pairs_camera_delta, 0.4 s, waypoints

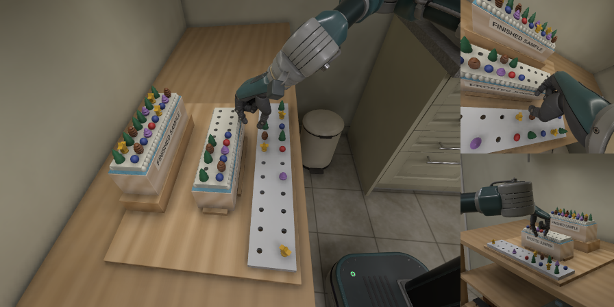R 56 -80 577, 8 65 76, -86 -33 38, 14, tips 15 27 124, 15 67 126, 6 44 70, -10 40 62, -22 39 56. Camera 518, -10 -65 -75

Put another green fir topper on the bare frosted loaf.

position x=+90 y=+3 z=+55 rotation rx=-0.3 ry=-1.3 rz=-1.8 grip=+1 thumb thumb_x=+0 thumb_y=+0 thumb_z=+0 index index_x=-1 index_y=+0 index_z=+0 middle middle_x=+0 middle_y=+1 middle_z=+3 ring ring_x=+0 ring_y=+0 ring_z=+4 little little_x=+0 little_y=+0 little_z=+4
